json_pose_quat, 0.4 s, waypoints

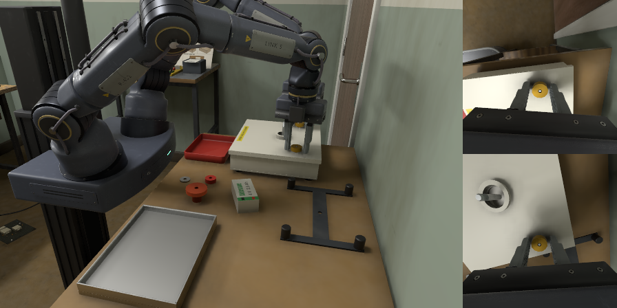R 570 -43 933, 0 0 -100, 98 -22 0, 36. L 570 142 932, 0 0 -100, 98 -22 0, 36. Base. Camera 572 -795 1254, -20 88 -43, 97 22 1
{"right": {"position": [0.570, -0.043, 0.933], "rotation": [0.001, -0.781, -0.625, 0.000], "gripper": 0.036}, "left": {"position": [0.570, 0.142, 0.932], "rotation": [0.001, -0.781, -0.624, 0.000], "gripper": 0.036}, "base": [0.000, 0.000, 0.000]}

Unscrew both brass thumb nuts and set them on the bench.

{"right": {"rotation": [0.001, -0.976, -0.217, 0.001]}, "left": {"rotation": [0.001, -0.976, -0.220, 0.000]}}
